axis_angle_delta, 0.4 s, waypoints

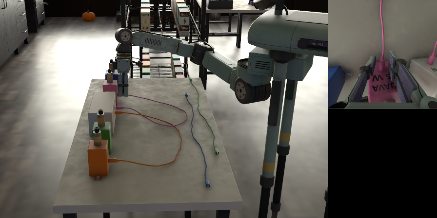R 793 48 53, -7 21 -98, -49 85 21, 30. Base. Camera -204 1655 793, 41 -82 -40, -90 -44 0

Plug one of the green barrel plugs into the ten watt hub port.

position: -2.4 -3.3 4.1; rotation: -0.16 -0.06 -0.99 6.1
base: 0.0 0.0 0.0
